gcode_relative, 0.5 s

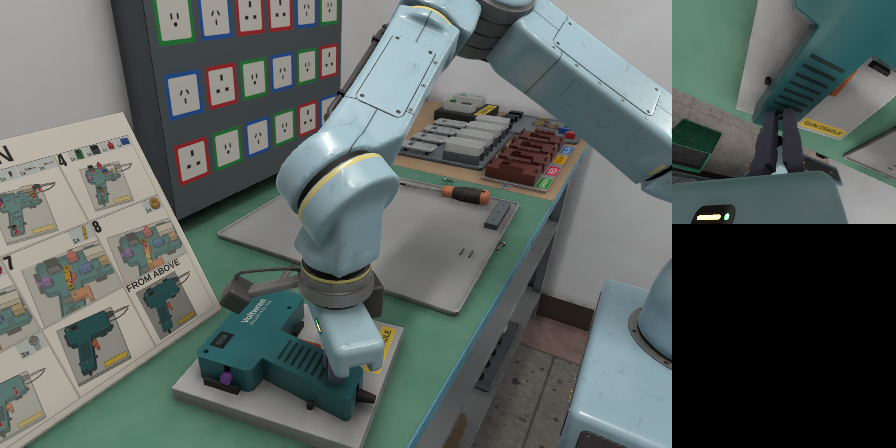R 399 362 65, 1 0 -100, 76 -66 1, 7. Base. Camera 200 674 414, 48 -75 -46, -84 -55 1

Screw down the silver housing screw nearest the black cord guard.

G91 G1 X-2.5 Y-1.1 Z-0.8 A0.0 B0.5 C-32.5 S0.3
